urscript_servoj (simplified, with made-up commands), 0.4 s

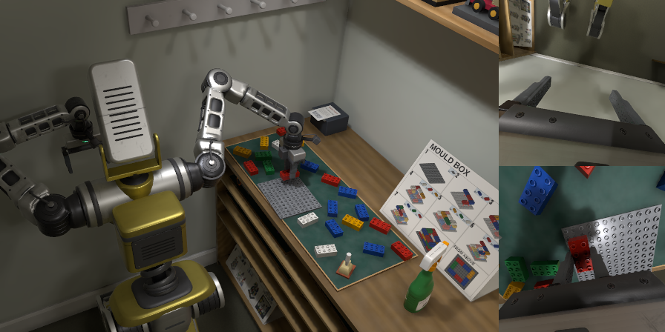R joints 121 23 96 112 68 63 -34, 133 -575 62, 0 -1 -100, -100 7 0, 31. L joints 108 31 -83 116 -69 97 -92, 333 73 175, 0 0 -100, 0 100 0, 110. Torso joints 240. Base. Camera -1031 236 1216, 68 -38 -63, -46 -89 3
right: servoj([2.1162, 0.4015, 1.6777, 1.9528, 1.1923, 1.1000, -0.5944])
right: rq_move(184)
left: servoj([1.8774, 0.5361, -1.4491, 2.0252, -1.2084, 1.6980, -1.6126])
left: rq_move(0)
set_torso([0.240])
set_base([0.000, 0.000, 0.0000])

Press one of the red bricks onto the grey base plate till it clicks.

right: servoj([2.0934, 0.4299, 1.7366, 1.9564, 1.2363, 1.0510, -0.6145])
right: rq_move(255)
set_base([0.000, 0.000, -0.0001])
